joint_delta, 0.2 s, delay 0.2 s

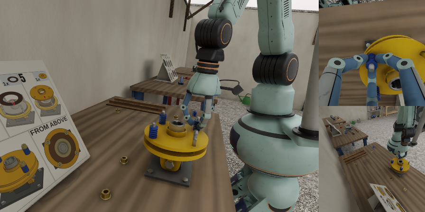R joints -48 11 131 -11 34 3, 224 261 951, 0 -1 -100, 59 81 -1, 18, tips 0 -17 146, 14 8 146, -15 9 146. Torso joints 279. Base. Camera 230 812 1145, 20 -94 -28, -97 -24 11

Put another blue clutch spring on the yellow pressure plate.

R500500500500500500520t500490500i509506500m491505500 B500500500
